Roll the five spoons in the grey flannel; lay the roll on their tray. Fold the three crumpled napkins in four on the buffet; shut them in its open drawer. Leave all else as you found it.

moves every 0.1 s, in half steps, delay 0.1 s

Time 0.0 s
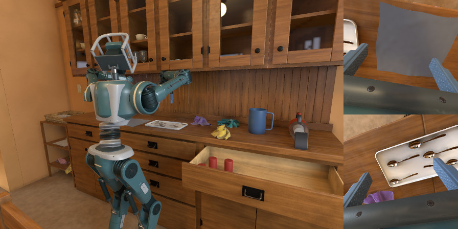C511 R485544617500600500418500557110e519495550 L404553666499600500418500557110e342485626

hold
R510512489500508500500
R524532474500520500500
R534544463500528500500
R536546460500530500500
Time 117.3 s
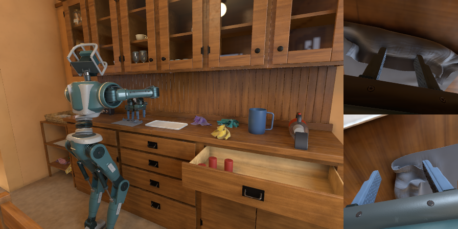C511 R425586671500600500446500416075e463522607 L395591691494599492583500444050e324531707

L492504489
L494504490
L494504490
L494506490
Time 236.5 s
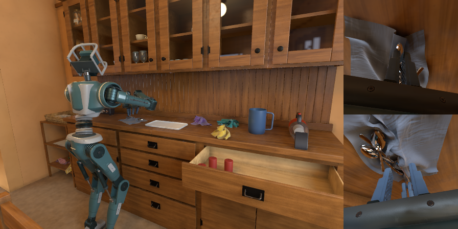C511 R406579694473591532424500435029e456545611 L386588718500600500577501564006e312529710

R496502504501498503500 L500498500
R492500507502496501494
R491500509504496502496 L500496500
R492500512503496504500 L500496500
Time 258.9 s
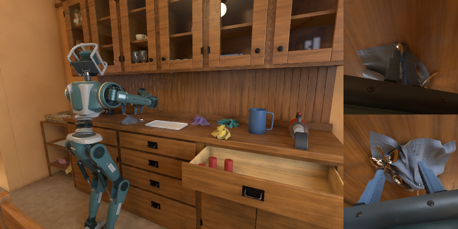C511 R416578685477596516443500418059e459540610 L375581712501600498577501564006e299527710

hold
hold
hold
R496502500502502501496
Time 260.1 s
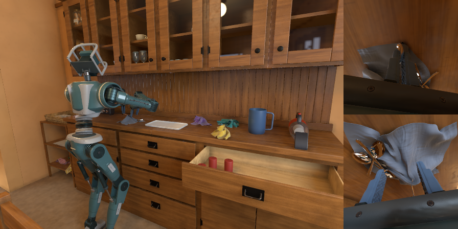C511 R405582685467590530434501425055e459548605 L374581712501600497577501564006e299527710

R468516502509508513500
R479516505
R487518507
R489522508
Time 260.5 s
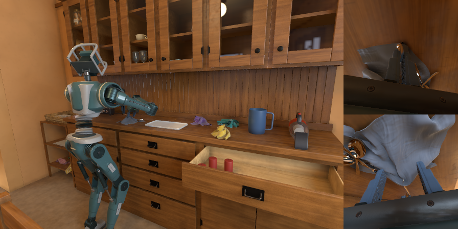C511 R397586686461584538430500429055e458554602 L374581712501600498577501564006e299527710

R488522510
R490520511
R493520510
R491520509
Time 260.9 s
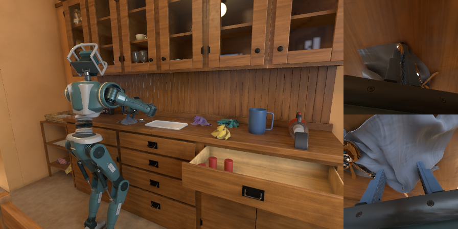C511 R395590688461584538430500429055e456556604 L374581712501600498577501564006e299527710

R491520509
R492518507
R495512506
L500500500
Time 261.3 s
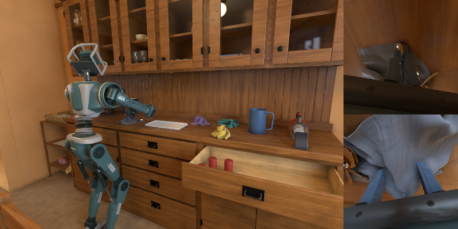C511 R393594689461584538430500429055e453558605 L374581712501600498577501564006e299527710

hold
hold
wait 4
R500502500500500500490
R500502500500500500490
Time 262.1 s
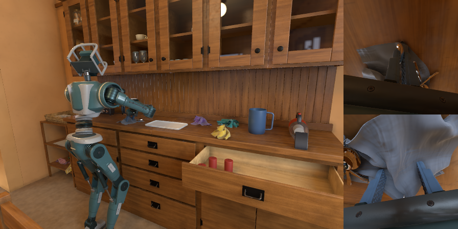C511 R393595690461584538430500429055e453558606 L374581712501600498577501564006e299527710

R500500500500500500490
R498500499500500500490
R498500499500500500490
R500500500500500500490
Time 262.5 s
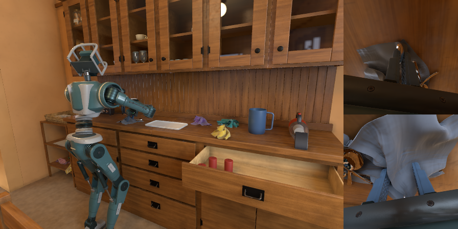C511 R393595690461584538430500429036e453558605 L374581712501600498577501564006e299527710

R500500500500500500490
R500500500500500500490
R500500500500500500490
R500500500500500500492
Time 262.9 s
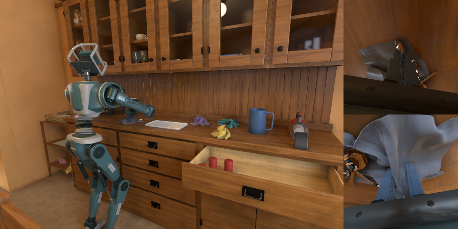C511 R393595690461584538430500429017e453558605 L374581712501600498577501564006e299527710

R500500500500500500492
hold
R500500500500500500495
hold
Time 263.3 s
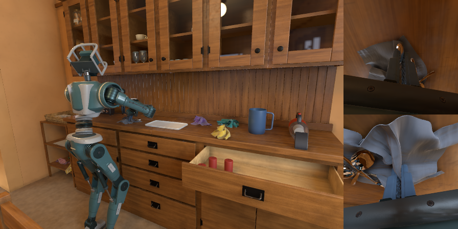C511 R393595690461584538430500429004e453558605 L374581712501600498577501564006e299527710

hold
hold
hold
hold
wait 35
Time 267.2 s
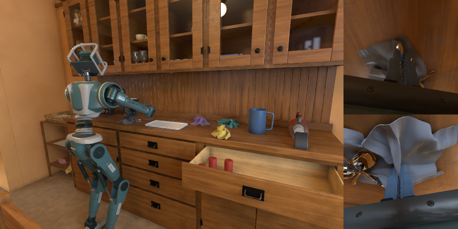C511 R393595690461584538430500429002e453558605 L374581712501600498577501564006e299527710

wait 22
L497502501
L496506504
L495508506
L495508506
L493508505
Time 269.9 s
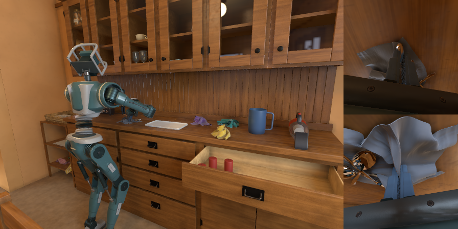C511 R393595690461584538430500429002e453558605 L373582713501600497577501564006e298527710

L493508505
L495508506
L495508506
L493508505
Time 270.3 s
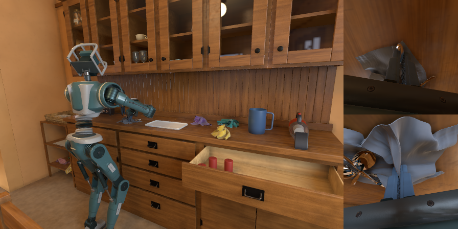C511 R393595690461584538430500429002e453558605 L372584714501600497577501564006e297528710

L493508505
L495510506
L494510508
L491508509
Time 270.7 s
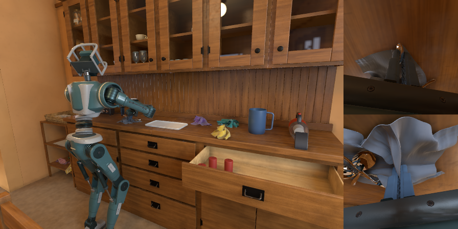C511 R393595690462584538430500429002e453558606 L371586715501600497577501564006e296528710

L491506509
L491504509
L491502509
L490500511
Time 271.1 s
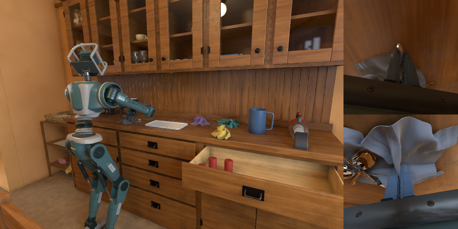C511 R392595690461584538430500429002e453558606 L370587717501600496577501564006e294529710

L489500512
L489500512
L490500511
L487500512
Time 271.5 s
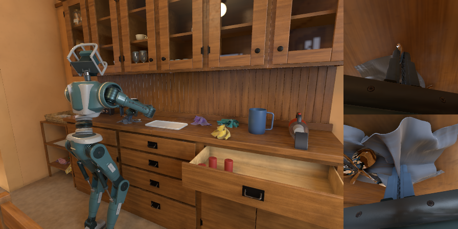C511 R392595690461584539430500429002e453558606 L368587718501600497577501564006e293529710

L487498513
L491498509
L493500510
L490500511
